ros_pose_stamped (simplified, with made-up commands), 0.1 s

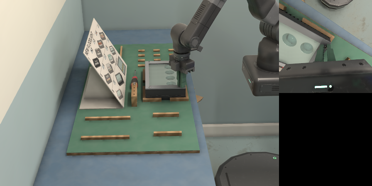R 477 121 86, 0 0 -100, -59 81 0, 9. Base. Camera 618 1711 932, 2 -87 -49, -100 -1 -3
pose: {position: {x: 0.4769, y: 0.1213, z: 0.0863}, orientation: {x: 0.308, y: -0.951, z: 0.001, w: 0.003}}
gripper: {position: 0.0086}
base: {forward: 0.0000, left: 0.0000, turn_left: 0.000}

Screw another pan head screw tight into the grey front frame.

pose: {position: {x: 0.4772, y: 0.1218, z: 0.0867}, orientation: {x: 0.304, y: -0.953, z: 0.001, w: 0.003}}
gripper: {position: 0.0236}
base: {forward: 0.0001, left: 0.0000, turn_left: 0.000}
